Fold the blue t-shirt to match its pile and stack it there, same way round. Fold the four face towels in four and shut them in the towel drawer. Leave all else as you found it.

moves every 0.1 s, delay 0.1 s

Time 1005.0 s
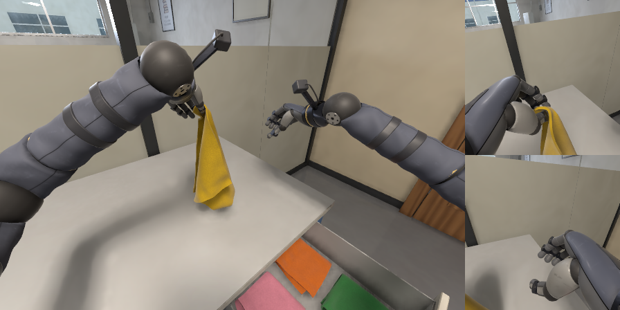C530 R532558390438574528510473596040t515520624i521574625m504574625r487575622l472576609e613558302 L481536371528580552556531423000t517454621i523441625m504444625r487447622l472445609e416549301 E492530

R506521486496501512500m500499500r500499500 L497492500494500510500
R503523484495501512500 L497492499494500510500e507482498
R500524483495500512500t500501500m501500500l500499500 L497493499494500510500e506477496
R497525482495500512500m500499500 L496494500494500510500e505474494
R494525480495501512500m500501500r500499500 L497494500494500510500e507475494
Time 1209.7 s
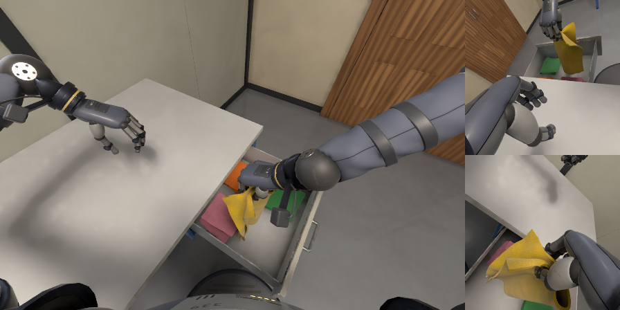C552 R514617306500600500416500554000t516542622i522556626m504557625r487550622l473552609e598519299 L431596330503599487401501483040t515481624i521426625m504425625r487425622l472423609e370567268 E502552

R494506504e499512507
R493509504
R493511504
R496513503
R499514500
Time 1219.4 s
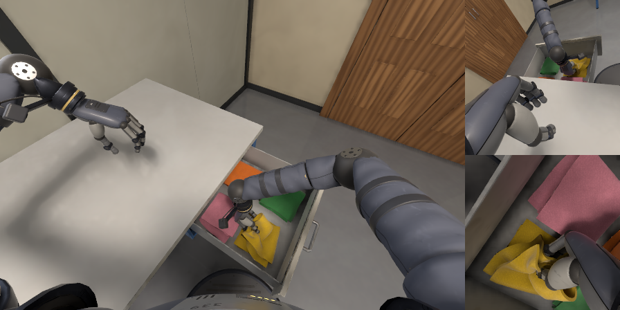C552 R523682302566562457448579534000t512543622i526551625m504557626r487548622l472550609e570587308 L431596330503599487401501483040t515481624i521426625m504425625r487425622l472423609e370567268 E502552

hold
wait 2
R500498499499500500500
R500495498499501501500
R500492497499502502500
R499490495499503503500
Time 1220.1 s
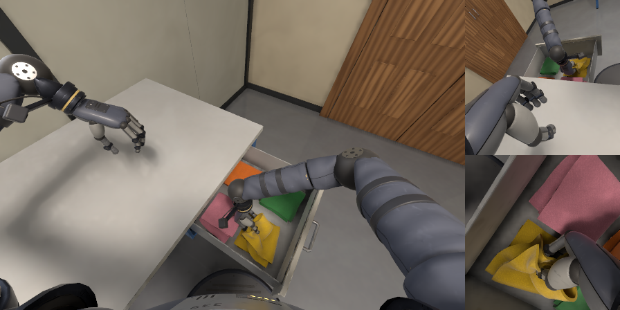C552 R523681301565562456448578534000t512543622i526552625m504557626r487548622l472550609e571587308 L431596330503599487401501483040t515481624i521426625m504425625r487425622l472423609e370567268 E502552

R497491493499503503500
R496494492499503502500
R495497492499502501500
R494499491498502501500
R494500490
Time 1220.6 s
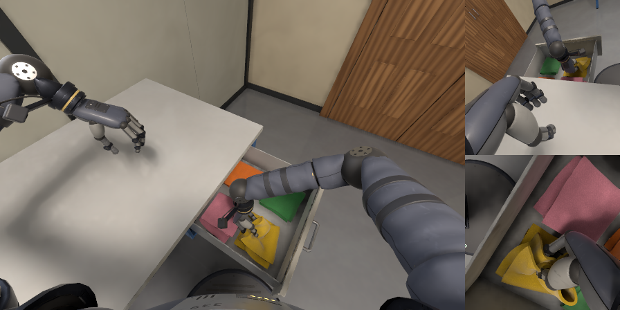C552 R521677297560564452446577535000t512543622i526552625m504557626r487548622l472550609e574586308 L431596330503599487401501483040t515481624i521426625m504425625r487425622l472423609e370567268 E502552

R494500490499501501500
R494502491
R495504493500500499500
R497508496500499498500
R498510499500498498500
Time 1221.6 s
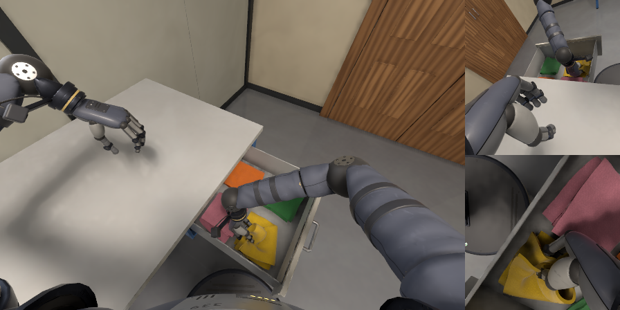C552 R518684294565561454449579533000t512543622i526552625m504557626r487548622l472550609e568592306 L431596330503599487401501483040t515481624i521426625m504425625r487425622l472423609e370567268 E502552

R506502510501498499500
R505502510501498499500
R505502510501498498500
R506501509501497498500
R506501509501497498500
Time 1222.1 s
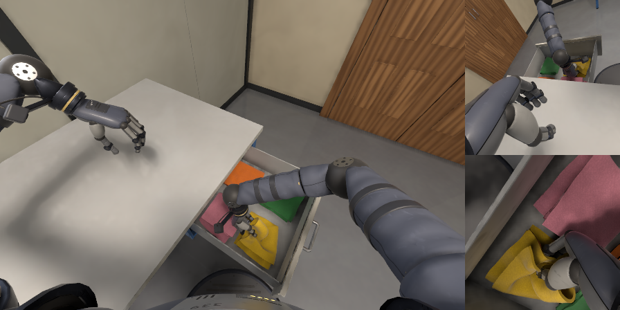C552 R521685300568559458450580532000t512543622i526551625m504557626r487548622l472550609e567593306 L431596330503599487401501483040t515481624i521426625m504425625r487425622l472423609e370567268 E502552

R505501508
R503501505501499499500
hold
R500500501
hold
hold
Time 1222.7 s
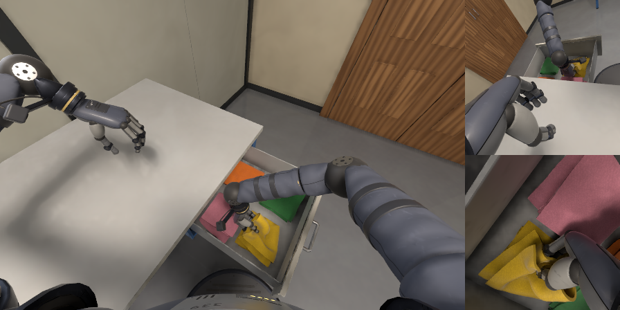C552 R523685303571559460451581532000t512543622i526551625m504557626r487548622l472550609e567592306 L431596330503599487401501483040t515481624i521426625m504425625r487425622l472423609e370567268 E502552

R501499499500501501500t507527487
R501498499500501503500t506520491i494488494m501491496r500502500l500502500
R501498499500502503500t504504498i495500498m500498498r500508500l500506500
R502498499500502502500t503494502i497505500m500500499r500510500l500509500
R501497498500502503500t505487502i499510500m500505499r501507499l500510500
R501497499500501503500t506489502i499506500m500502499r500505500l500506500
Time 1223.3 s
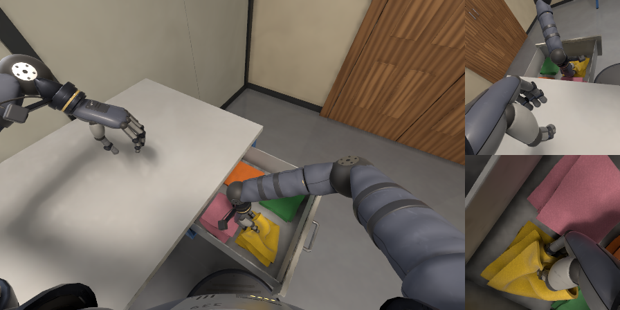C552 R523685303567561459449579533001t511542623i522556625m504559626r487555622l472556609e570592306 L431596330503599487401501483040t515481624i521426625m504425625r487425622l472423609e370567268 E502552

R501498499501501502500t503489501i499509500m500506500r500507500l500507500
R501498499501501502500t500496500i500503500m500503500l500505500
R501498499501500503500t499497500i500504500m500504500r500506500l500506500
R501499499502500503500t499498500i500502500m500503500r500505500l500505500
R500499499502500503500t499497500i500503500m500504500r500504500l500504500
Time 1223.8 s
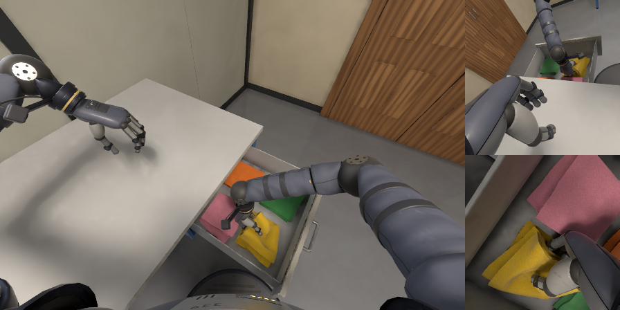C552 R524683302563565459445576535021t516528624i521565625m504564625r487565621l472566609e574591305 L431596330503599487401501483040t515481624i521426625m504425625r487425622l472423609e370567268 E502552

R500498500502500502500l500503500
R496498502502500503500
R492499505503500505500
R490500506504500506500
R490499507504500506500
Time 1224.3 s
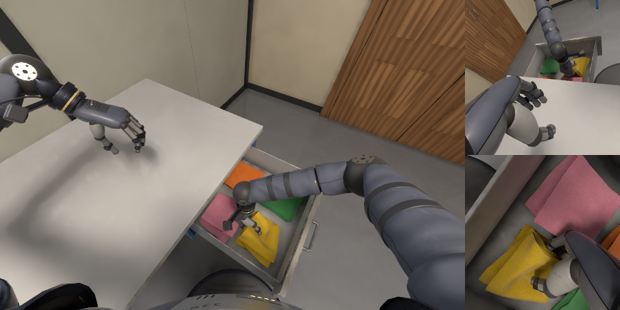C552 R522683303559571462440570539028t515526624i521568625m504568625r487569621l472571609e577590305 L431596330503599487401501483040t515481624i521426625m504425625r487425622l472423609e370567268 E502552

R489498507504500507500
R489498507505500508500
R489498507505500508500e504497501
R490496506505500507500
R494489503505500508500
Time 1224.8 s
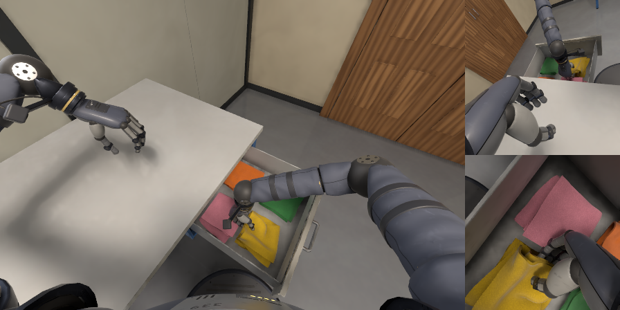C552 R515682307549581468432558544028t515526624i521568625m504568625r487569621l472571609e578589305 L431596330503599487401501483040t515481624i521426625m504425625r487425622l472423609e370567268 E502552

R500482501505500509500t500499500i500501500r500501500
R503478499506500509500
R502478498506500509500
R502479498505500508500
R502479499505500508500m500501500l500501500
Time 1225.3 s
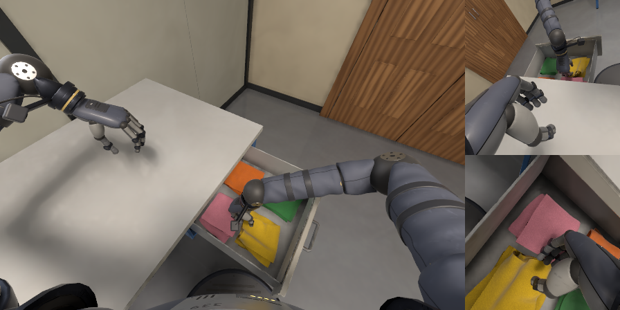C552 R514673308535591478423541549029t515525624i521569625m504568625r487569621l472571609e589585303 L431595330503599487401501483040t515481624i521426625m504425625r487425622l472423609e370567268 E502552

R502479499505500508500
R502480499505500508500
R502488499503500505500
hold
hold
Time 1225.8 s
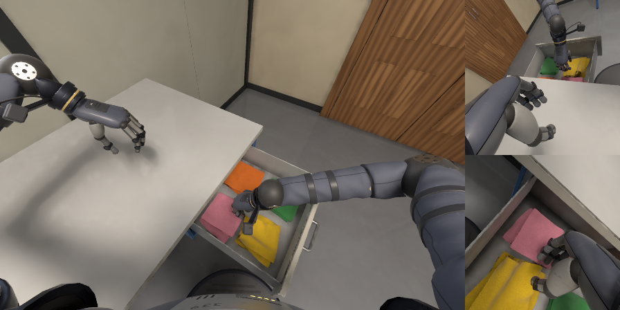C552 R514663308522597486419526552029t515525624i521569625m504569625r487569621l472572609e599582299 L431595330503599487401501483040t515481624i521426625m504425625r487425622l472423609e370567268 E502552

hold
hold
Ri500501500
Rt515506500i501510501m500505502r500501500
Rt539524492i502534498m500524504r499513502l499504500
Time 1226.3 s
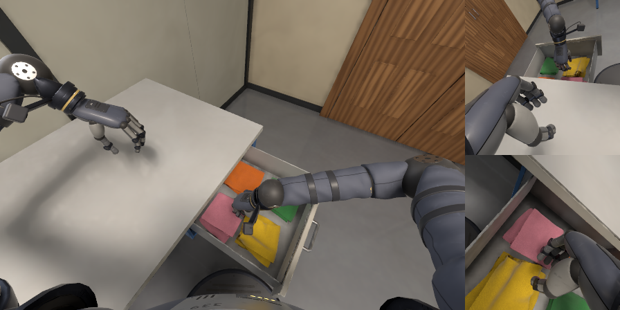C552 R514664308522597486419526552029t515525624i521569625m504569625r487569621l472572609e599582299 L431595330503599487401501483040t515481624i521426625m504425625r487425622l472423609e370567268 E502552

Rt550543477i504558484m500557496r498540499l494519497
Rt535557462i504556475m500570480r497555490l491533490
Rt502558456m501549479r496558474l490540481
Rt491537470i501514488m501522485l494530481
Rt489516488i501506494m501509492r499510492l499510493
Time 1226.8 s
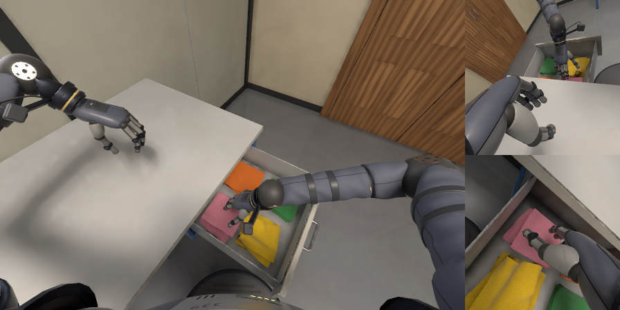C552 R514664308522597486419526552038t571586587i526636605m504643613r484628612l463606600e599582299 L431595330503599487401501483040t515481624i521426625m504425625r487425622l472423609e370567268 E502552

Rt494502500i501500501m500497502r500498502l500502498
Rt495493510i502492507m500450520r502472517l501492506
Rt489486516i502479516m500402500r505421511l506457514
Rt481481516i502474517m501406457r507402470l514425492
Rt479484510m502446442r505433443l514433460
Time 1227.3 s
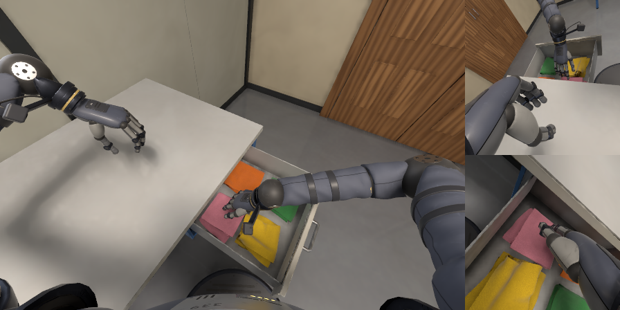C552 R514664308522597486419526552002t554595585i528631609m504593626r485605620l463603600e599582299 L431595330503599487401501483040t515481624i521426625m504425625r487425622l472423609e370567268 E502552

Ri500490505r503477451l516468455
Rt493498499i500495502m500499488l505496472
Rt499497500m500500494r500500495l500500492
Rt500498501m500501495r500501495l500501495
R499500499499500498500t500498501
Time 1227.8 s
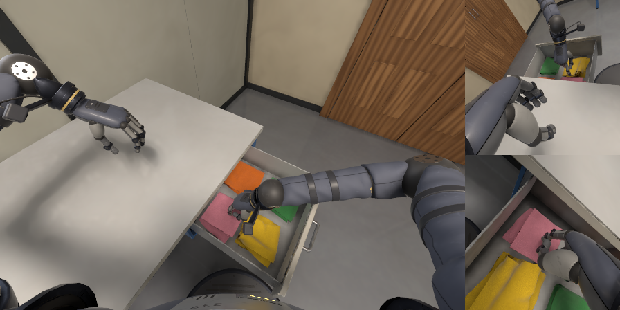C552 R514664308522597486419526552000t533580593i529610621m506539568r490537562l478537557e599582299 L431596330503599487401501483040t515481624i521426625m504425625r487425622l472423609e370567268 E502552

R498500497497500495500e487494510
R497501496494500491500
R496501496492500488500
R495501495492500488500
R496501496492500488500
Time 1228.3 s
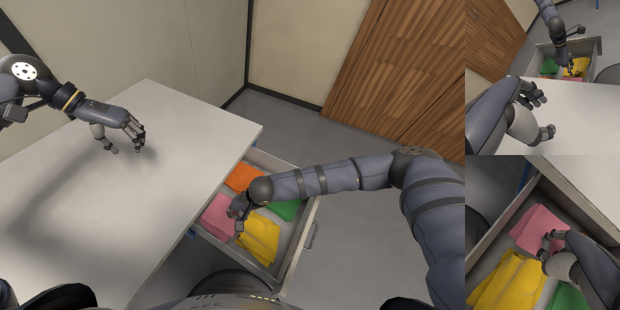C552 R514664306533592478423540550000t533579594i529610621m506540564r491537558l478538554e592580304 L431596330503599487401501483040t515481624i521426625m504425625r487425622l472423609e370567268 E502552

R497501496492500487500
R497501496492500487500
R498502497492500488500
R498503498492500488500
R498506498492500488500
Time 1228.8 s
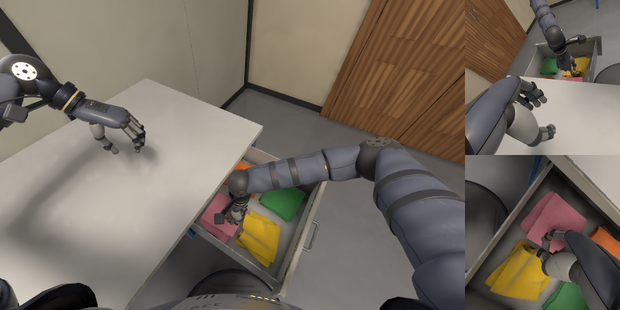C552 R513664303554577465435564542000t533579594i529610621m506540564r491537558l478538554e577580309 L431596330503599487401501483040t515481624i521426625m504425625r487425622l472423609e370567268 E502552

R499509498492500488500
R499513498492500488500
R499514499493500488500
R500512499494499490500
R500509499496499493500
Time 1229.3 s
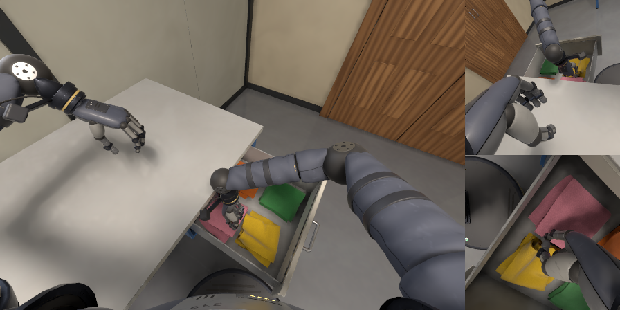C552 R513669302569556454453583531000t533579594i529610621m506540564r491537558l478538554e562585310 L431596330503599487401501483040t515481624i521426625m504425625r487425622l472423609e370567268 E502552

R500505499498500497500
hold
hold
hold
R503503499
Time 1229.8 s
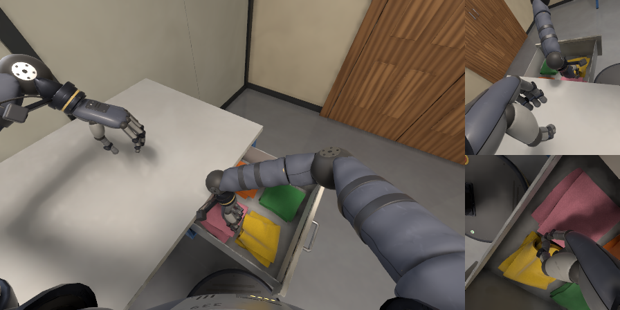C552 R513671302573550453458587527000t533579594i529610621m506540564r491537558l478538554e558588309 L431596330503599487401501483040t515481624i521426625m504425625r487425622l472423609e370567268 E502552

R505507496500500499500
R506508495
R506507495499500499500
R506506495
R505504496
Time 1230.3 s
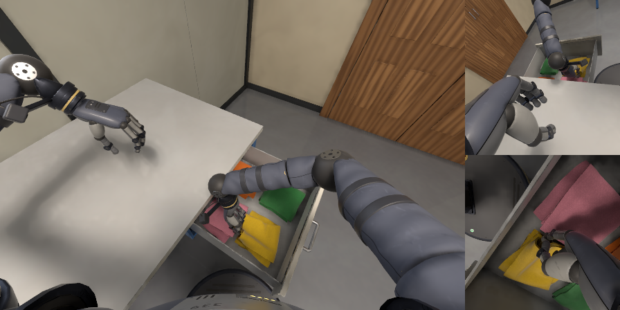C552 R515674300573549452459587526000t533579594i529610621m506540564r491537558l478538554e559589308 L431596330503599487401501483040t515481624i521426625m504425625r487425622l472423609e370567268 E502552

R505503497500500499500
R506503497
R506503497
R505502496499500499500
R502501494
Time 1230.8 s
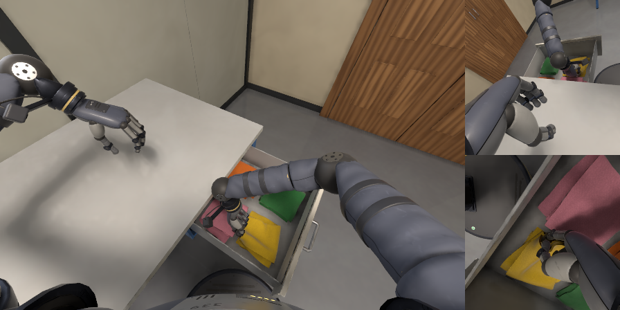C552 R518676298574548452460588526000t533579594i529610621m506540564r491537558l478538554e561590307 L431596330503599487401501483040t515481624i521426625m504425625r487425622l472423609e370567268 E502552

R498501493500500500500e498499501
R496501492
R496500492
R496500492i500501500
R496500492
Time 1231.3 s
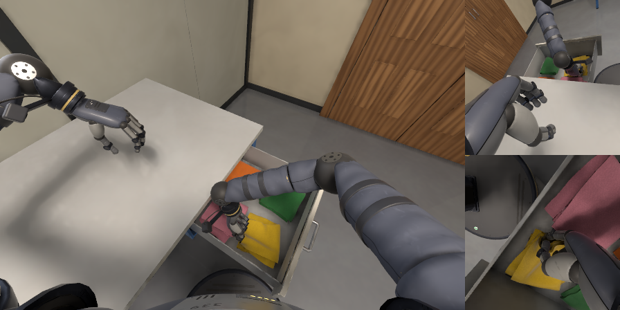C552 R518676294574547452461588526000t533579594i529609621m506540564r491537558l478538554e560590307 L431595330503599487401501483040t515481624i521426625m504425625r487425622l472423609e370567268 E502552

R495500492
R495499493i500501500
R497499496
hold
hold
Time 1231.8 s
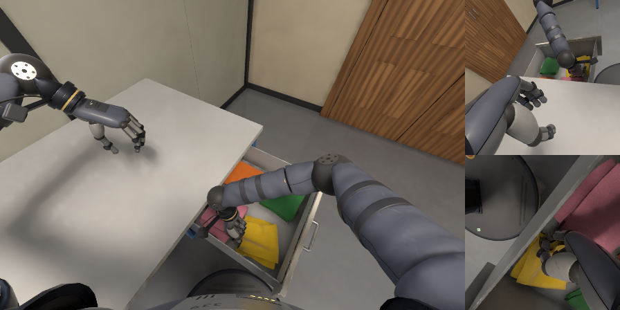C552 R515676291574547452461588526000t533579594i529610622m506540564r491537558l478538554e559591307 L431595330503599487401501483040t515481624i521426625m504425625r487425622l472423609e370567268 E502552

R500497500498503501500
R500494499497506502500
R500496498497506502500
R499499496498505501500i500499500
R498501495499504501500
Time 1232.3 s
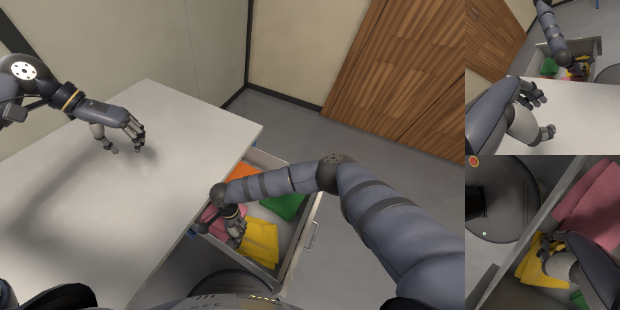C552 R515675290570547446460588525000t533579594i529610622m506540564r491537558l478538554e561591307 L431595330503599487401501483040t515481624i521426625m504425625r487425622l472423609e370567268 E502552

R498501494499503501500
R498500495498503501500
R498500496498503501500
R496499499500502501500
R493498503501501502500
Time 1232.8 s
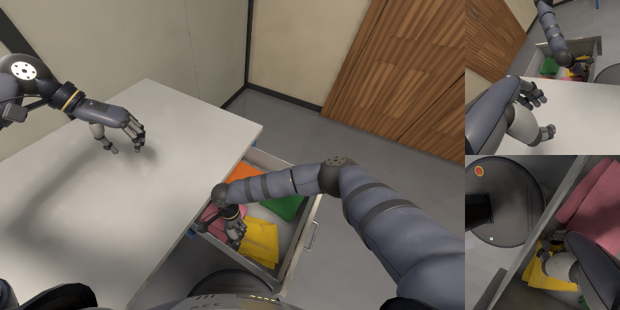C552 R514675287565546440460588525000t533579594i529609622m506540564r491537558l478538554e563593306 L431595330503599487401501483040t515481624i521426625m504425625r487425622l472423609e370567268 E502552

R492497505
R492496506501500502500
R493493506503500504500
R494490507504499505500
R495489508504499505500
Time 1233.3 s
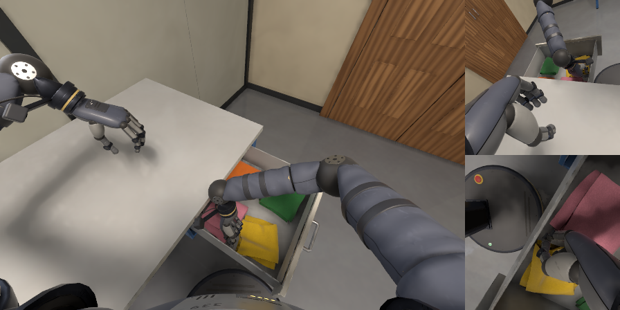C552 R510673290562551441457586528000t533579594i529609622m506540564r491537558l478538554e562592307 L431595330503599487401501483040t515481624i521426625m504425625r487425622l472423609e370567268 E502552

R496488507505499505500e507488505
R500484506506499507500e514485506
R504480505506499508500
R507478505507498508500
R508478504507498508500
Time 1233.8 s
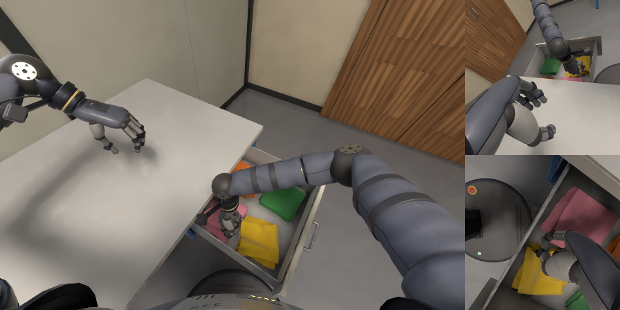C552 R508665294557564448446577535000t533579594i529609622m506540564r491537558l478538554e569585309 L431596330503599487401501483040t515481624i521426625m504425625r487425622l472423609e370567268 E502552

R508479504507499508500
R507478504507499508500
R507478504507498508500
R507480504506498507500
R505488502504499504500
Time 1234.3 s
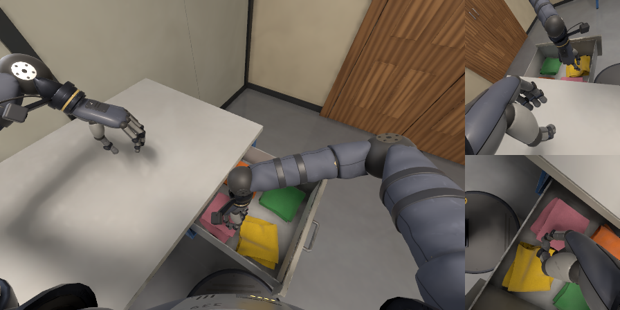C552 R512654297547579460434561543000t533579594i529609622m506540564r491537558l478538554e583577309 L431595330503599487401501483040t515481624i521426625m504425625r487425622l472423609e370567268 E502552

hold
hold
hold
hold
hold
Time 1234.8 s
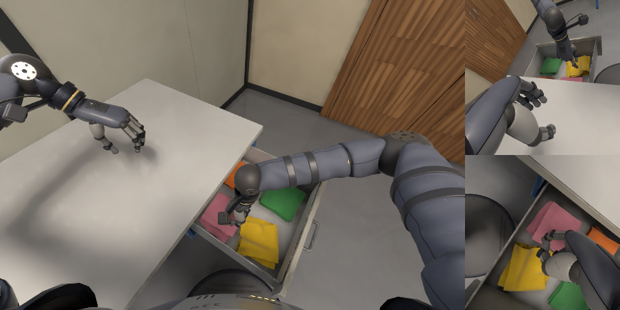C552 R513651297544582463431557545000t533579594i529609622m506540564r491537558l478538554e586575308 L431595330503599487401501483040t515481624i521426625m504425625r487425622l472423609e370567268 E502552

Rt500493508i498500500m500500501
Rt497471524i494499501m500501503r500500501l500500501
Rt491444531i491497502m500501505r500501503
Rt486423520i491496502m500503508r500502506l501501503
Rt486444507i492497501m501502507r500502506l501501504
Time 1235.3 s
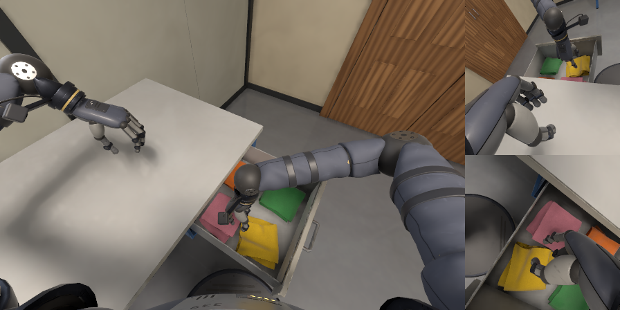C552 R513651297545582463431558545021t528539623i521608623m506541568r491538560l478538555e586575309 L431595330503599487401501483040t515481624i521426625m504425625r487425622l472423609e370567268 E502552

Rt490463496m500502505l501501504
Rm500501502
Rt498492498
hold
Rt500506501i500493502
R500501500t500510502i500490503m500500499
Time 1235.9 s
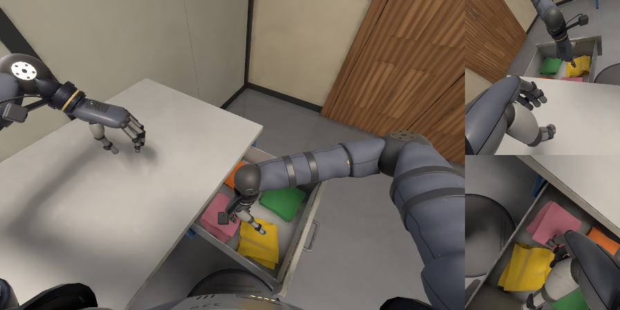C552 R513651297545582463431558545072t515488623i515606623m506543574r491540566l479539560e586575309 L431595330503599487401501483040t515481624i521426625m504425625r487425622l472423609e370567268 E502552

R499503500500499501500t500505501i500493501m501500500
R499504500500498501500t500504501i500495501m501500500
R499506500501498501500t500510501i500490501m500500498r499501498l500500498
R499508500502497501500t500502500i500499500m499500500r500501500l499500500
R499509500501496501500t500507501i500493501m500500499r500500499l500500499
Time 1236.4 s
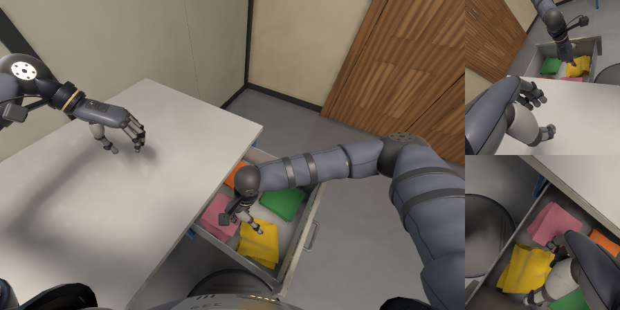C552 R513653297544582465430556543055t515499625i515593626m507543573r490540565l479539559e586576308 L431595330503599487401501483040t515481624i521426625m504425625r487425622l472423609e370567268 E502552

R498509500501496501500t500497499i500504499m500500501r500500502l500500501
R498509500502496501500t500501500i500499500r500500501e497501501
R498509500502496501500t500511500i501490500m500500498r500500499l501501499
R498509501501496502500t500502499i500499499m500500501r500500501l501500500
R499510500501497502500i500501499r500500501
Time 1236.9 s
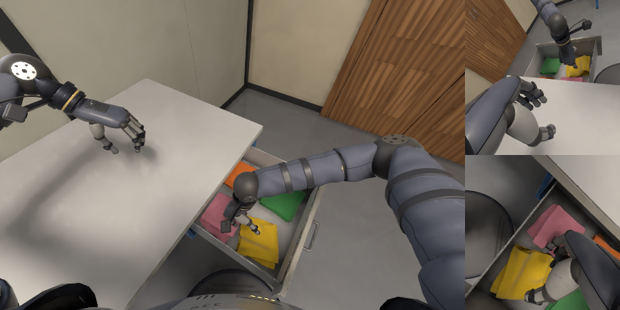C552 R512658298545584471426554539047t515504625i515588627m506543573r490540565l479539559e584578308 L431595330503599487401501483040t515481624i521426625m504425625r487425622l472423609e370567268 E502552

R499510500501497501500t500499499i500501499
R498509500502496501500t500504500
R498509500502496502500t500505500i500496500
R498510500501496502500t500505500i500495500
R499510500501496501500t500504500i500495500
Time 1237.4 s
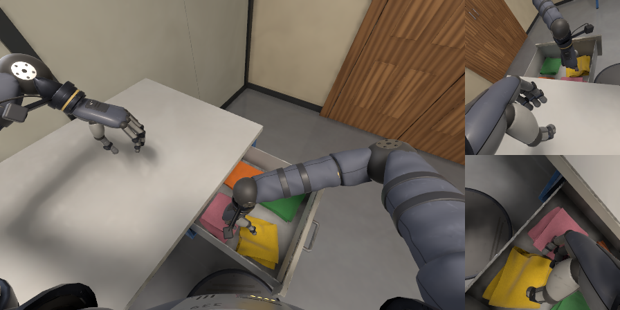C552 R511663298545586476421551535042t515508624i515586625m506543574r490540566l479539559e584581308 L431595330503599487401501483040t515481624i521426625m504425625r487425622l472423609e370567268 E502552

R498509500501496501500t500504500i500495500
R498509501502496502500t500504500i500495500
R498510501502496502500i500495500
R499510500501497502500t500503500i500495500
R499510500501497502500t500504500i500496500
